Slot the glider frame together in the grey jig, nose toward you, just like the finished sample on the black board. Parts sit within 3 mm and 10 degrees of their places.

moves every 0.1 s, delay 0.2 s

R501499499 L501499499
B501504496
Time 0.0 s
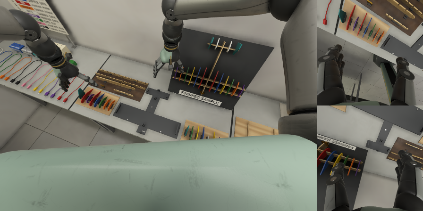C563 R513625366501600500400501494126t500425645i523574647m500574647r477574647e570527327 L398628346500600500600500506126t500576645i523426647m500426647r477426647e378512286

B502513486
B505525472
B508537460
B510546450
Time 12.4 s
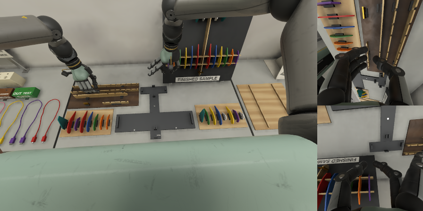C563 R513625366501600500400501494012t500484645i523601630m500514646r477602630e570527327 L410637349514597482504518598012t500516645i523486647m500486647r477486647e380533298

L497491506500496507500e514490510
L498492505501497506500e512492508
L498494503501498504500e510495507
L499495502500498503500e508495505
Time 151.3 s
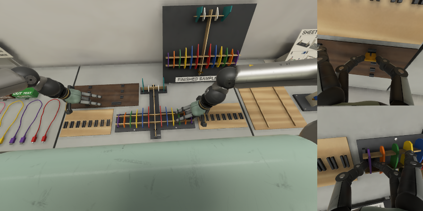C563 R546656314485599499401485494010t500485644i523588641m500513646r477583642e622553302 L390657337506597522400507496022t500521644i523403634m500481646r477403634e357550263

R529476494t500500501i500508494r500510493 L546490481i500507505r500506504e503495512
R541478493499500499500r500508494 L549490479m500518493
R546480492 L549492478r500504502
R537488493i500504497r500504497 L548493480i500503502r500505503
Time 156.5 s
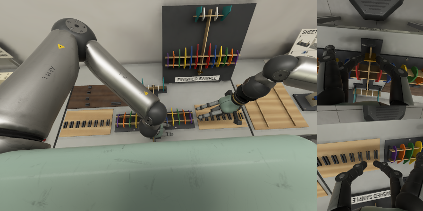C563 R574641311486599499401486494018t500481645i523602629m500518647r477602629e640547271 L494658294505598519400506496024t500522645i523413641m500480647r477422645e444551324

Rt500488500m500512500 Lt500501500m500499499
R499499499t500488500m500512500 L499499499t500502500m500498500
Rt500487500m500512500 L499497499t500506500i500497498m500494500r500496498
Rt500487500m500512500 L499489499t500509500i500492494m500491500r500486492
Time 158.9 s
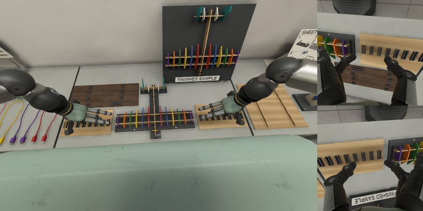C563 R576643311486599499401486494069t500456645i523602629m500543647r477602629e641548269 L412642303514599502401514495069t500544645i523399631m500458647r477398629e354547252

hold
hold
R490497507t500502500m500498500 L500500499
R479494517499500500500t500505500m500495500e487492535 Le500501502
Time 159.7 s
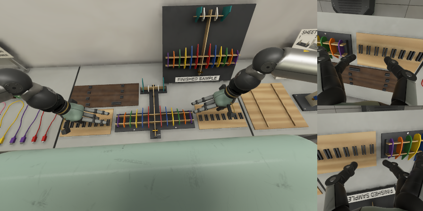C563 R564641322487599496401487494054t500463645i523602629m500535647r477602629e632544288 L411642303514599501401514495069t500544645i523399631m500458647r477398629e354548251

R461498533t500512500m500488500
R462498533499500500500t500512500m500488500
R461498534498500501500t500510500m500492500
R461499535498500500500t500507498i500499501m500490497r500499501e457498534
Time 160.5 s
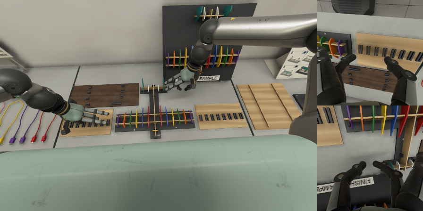C563 R530640352487599490401487495016t500481645i523603629m500515646r477601630e596542322 L411643302514599501401514495069t500544645i523399631m500458647r477398629e354547251

R462501534498500500500t500502499m500498499
R464502531t500507498i500497503m500491497r500496503
R471503524t500500501i500501500m500502502r500501500
R481504517500500500500i500501499m500504502
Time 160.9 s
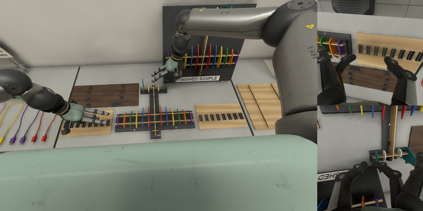C563 R513641367487598487401487495006t500486644i523601630m500510645r477601630e573544329 L411643302514599501401514495069t500544645i523399631m500458647r477398629e354547251

R492502508
Ri500501499
hold
R501499499t500499500i500503498
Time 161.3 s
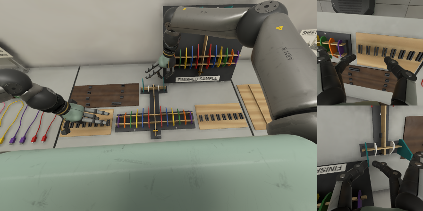C563 R507642372488598486401487495010t500485645i523599632m500513646r477603629e564545331 L412643302514599501401514495069t500544645i523399631m500458647r477398629e354547251

R500500499i500503497
R501506499500500501500i500502498
R502512498i500501499
R503514498501501501500
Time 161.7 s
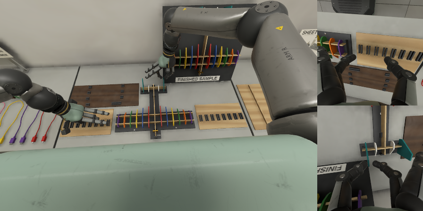C563 R507644372487598487401486495011t500484645i523602629m500513646r477603629e564546331 L411643302514599501401514495069t500544645i523399631m500458647r477398629e354547251

R502512499
R501506499
hold
hold
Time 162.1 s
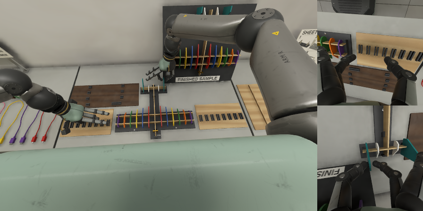C563 R507649372486598487401486496011t500484645i523603629m500513646r477603629e565549330 L411643302514599501401514495069t500544645i523399631m500458647r477398629e354547251

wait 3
R502499499
R503499499
hold
hold
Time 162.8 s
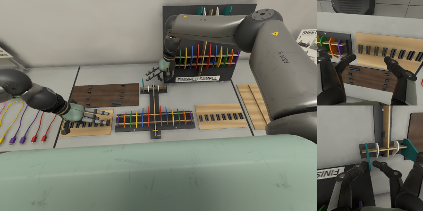C563 R508649372486598487401486496011t500484645i523603629m500513646r477603629e565549330 L411643302514599501401514495069t500544645i523399631m500458647r477398629e354547251

hold
R501500499t500504500m500497500
Rt500505500m500495500
Rt500505500
Rt500505500m500495500
Rt500505500m500495500
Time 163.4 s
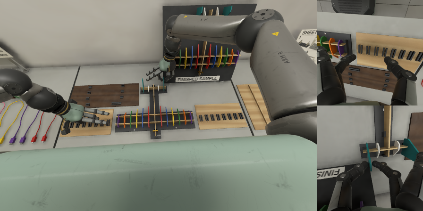C563 R508649372486598487401486496005t500487645i523603629m500511647r477603629e565549330 L411643302514599501401514495069t500544645i523399631m500458647r477398629e354547251

Rt500501500m500499500
Rt500508496i500497502m500487493r500498502
R501498498t500515491i500494505m500475485r500495504
R501491498501500500500t500521488i500494505m500469480r500494505
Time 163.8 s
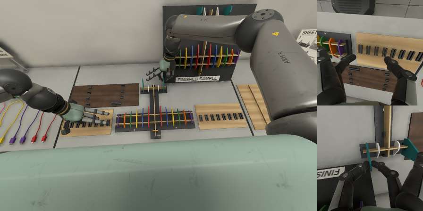C563 R508649372486598487401486496001t500490646i523602629m500509647r477603629e565549330 L411643302514599501401514495069t500544645i523399631m500458647r477398629e354547251

R501483498502500500500t500520489i500494505r500494505e504487500
R501480496505500500500i500494505r500494505
R502482495508500501500i500493505r500494505
R502490495507501501500i500493504r500493505
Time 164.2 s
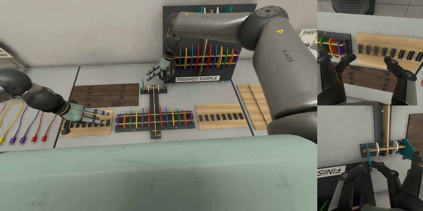C563 R508644372486599490401486495000t500492644i523595635m500507646r477596634e569545330 L411642302514599501401514495069t500544645i523399631m500458647r477398629e354547251

R501499496504501501500i500493504
Ri500493504
R501501499501500500500i500493504r500498501
Ri500493504r500498501
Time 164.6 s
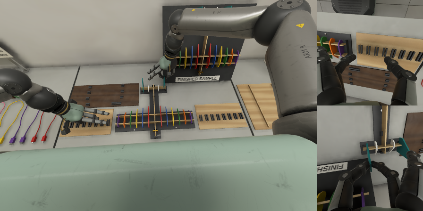C563 R508641370485599498401485495000t500492644i523587640m500507646r477589640e574544329 L411642302514599501401514495069t500544645i523399631m500458647r477398629e354547251

Rr500497502
R501499499i500496501r500496502
R501500499500500499500
R500502499499500498500 L501499499
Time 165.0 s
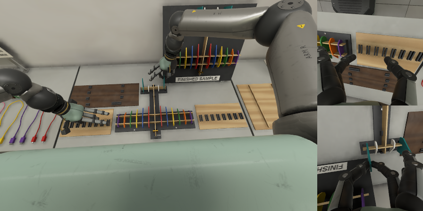C563 R508641370486599499401485495000t500492644i523580644m500507646r477587641e574544329 L411642302514599501401514495069t500544645i523399631m500458647r477398629e354547251

R500504499r500498501
R501505498i500500501r500497501
R502505499
R501505499r500497501
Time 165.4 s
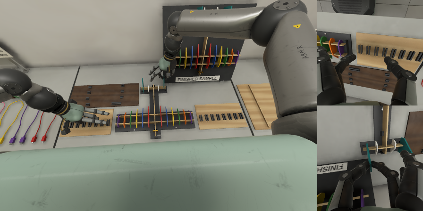C563 R508643370487599498401487495000t500492644i523578645m500507646r477583643e572544330 L411642302514599501401514495069t500544645i523399631m500458647r477398629e354547251

R500504499i500499500r500497501
R500504499
R501505499
R502505499
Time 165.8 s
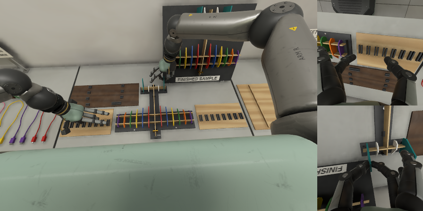C563 R508645370487599498401487495000t500492644i523577645m500507646r477579644e572546330 L411642302514599501401514495069t500544645i523399631m500458647r477398629e354547251

R502505498
R501505498
R501503499
R501501499
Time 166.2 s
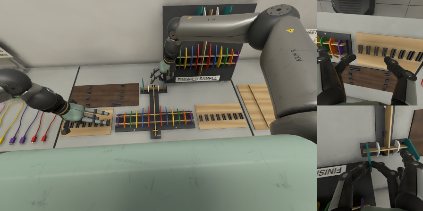C563 R508648370487599498401487495000t500492644i523577645m500507646r477578645e572547330 L411642302514599501401514495069t500544645i523399631m500458647r477398629e354547251

hold
hold
Rt500515493m500476487 L500495499
Rt500505498m500491497 L499492499
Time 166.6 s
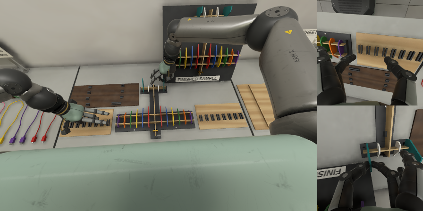C563 R508649370487599498401487495000t500492644i523577645m500507646r477578645e572548330 L411642302514599501401514495069t500544645i523399631m500458647r477398629e354547251

Rt500499500m500500501 L500497499
Rm500501500 L500504499
Rt500499500 L500505499
Rm500500499
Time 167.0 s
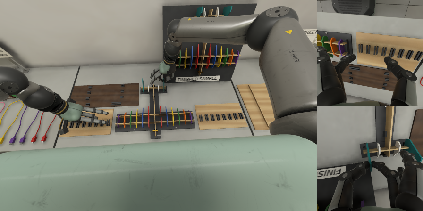C563 R508648370487599498401487495001t500490645i523577645m500509647r477578645e572548330 L411641302514599501401514495069t500544645i523399631m500458647r477398629e354547250

Rt500497500m500502499
R501497499t500492499i500508496m500507499r500508496
R501489499t500488500i500514492m500511500r500514493
R503482498t500487500i500514492m500512500r500514492
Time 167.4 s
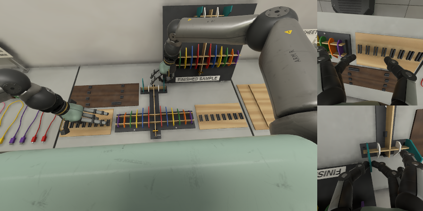C563 R508649370487599498401487495004t500488645i523577645m500510646r477578645e572548330 L411642302514599501401514495069t500544645i523399631m500458647r477398629e354547250

R511484490t500487501i500513492m500512501r500513491
R522491481t500488500i500510494m500512500r500512491
R532494473t500488500i500508494m500512500e537493490
R538495468t500487500i500506495m500512500
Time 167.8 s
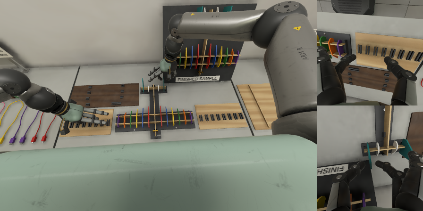C563 R511643367487599498401487495031t500475645i523594636m500524646r477595635e579544328 L411642302514599501401514495069t500544645i523399631m500458647r477398629e354547250

R540496466t500487500m500512500r500502498
R539498465t500489500m500510500
R540498465500499500500
R539498466
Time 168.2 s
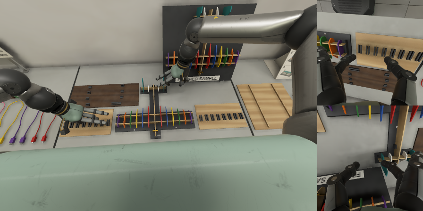C563 R527641354487599499401487495059t500461645i523598633m500538646r477602630e599542320 L411642302514599501401514495069t500544645i523399631m500458647r477398629e354547250

R539499466i500504496e537498473
R540499466e538499469
R539499466e537500466
R539500465e535501463
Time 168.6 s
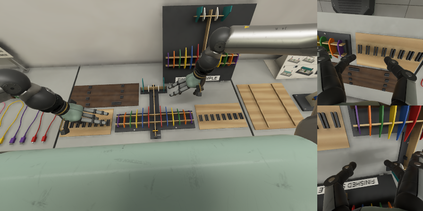C563 R544641339487599499401487494068t500456645i523599633m500542646r477602629e617542307 L411643302514599501401514495069t500544645i523399631m500458647r477398629e354547250

R540500466
R539500466500500501500
R538501466i500504496
R537503468
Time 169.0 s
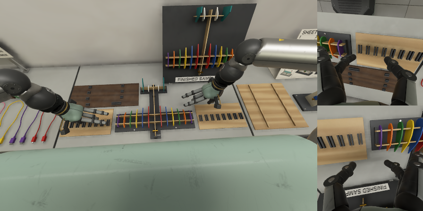C563 R561641324487599499401487494068t500456645i523598633m500542646r477602629e633544288 L411642302514599501401514495069t500544645i523399631m500458647r477398629e354547251

R530504474
R520504482
R510503491i500504496
hold
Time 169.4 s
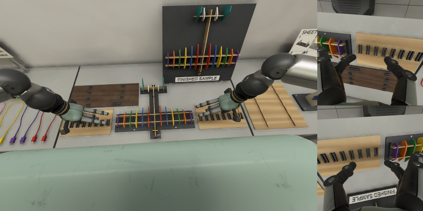C563 R575642312486599499401486494069t500456645i523598633m500542646r477602629e640547270 L410642303514599501401514495069t500544645i523399631m500458647r477398629e353547251

hold
hold
Ri500504496
hold
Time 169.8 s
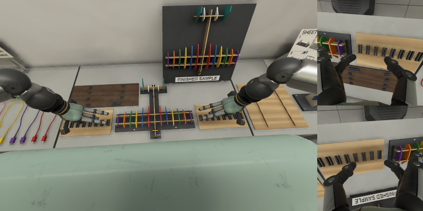C563 R577643311486599499401486494069t500456645i523598633m500542646r477602629e641547269 L411642303514599501401514495069t500544645i523399631m500458647r477398629e354547251

R499499499
hold
Ri500504496
hold
hold
